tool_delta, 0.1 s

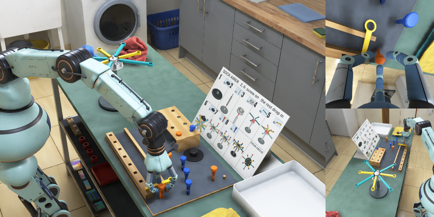R -5 1079 1105, 11 99 -6, 28 -9 -96, 36, tips 0 -26 147, 22 13 147, -23 13 147. Base. Camera 1158, 0 56 83, 100 0 0

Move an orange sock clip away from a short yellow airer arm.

R500500500500500500489t500506500i495497500m504498500 B500500500
